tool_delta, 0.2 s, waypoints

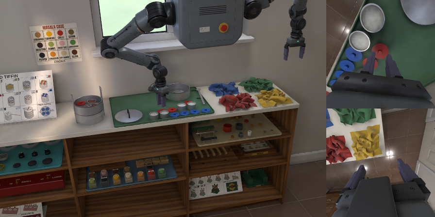R 776 697 2006, 0 100 0, 98 0 22, 94. L -49 920 1875, 0 100 0, -62 0 79, 32. Base. Camera 1822, -2 45 89, 100 4 0

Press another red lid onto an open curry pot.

R500500500 L500499519500500500500 B500500500
